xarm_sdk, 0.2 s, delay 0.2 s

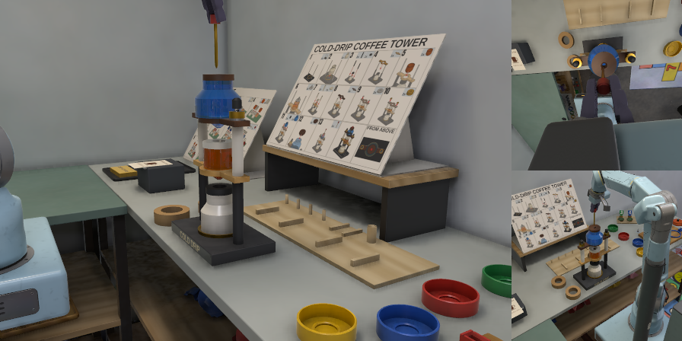R 486 -16 1246, 29 3 -96, 12 -99 0, 17. Camera 115 -840 1146, 48 85 -21, 87 -49 0
arm.set_servo_cartesian([486.1, -15.8, 1246.3, 179.9, -17.2, 6.6])
arm.set_gripper_position(203)

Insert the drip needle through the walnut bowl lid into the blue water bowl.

arm.set_servo_cartesian([488.3, -17.1, 1241.9, 179.5, -16.5, 6.8])
arm.set_gripper_position(135)
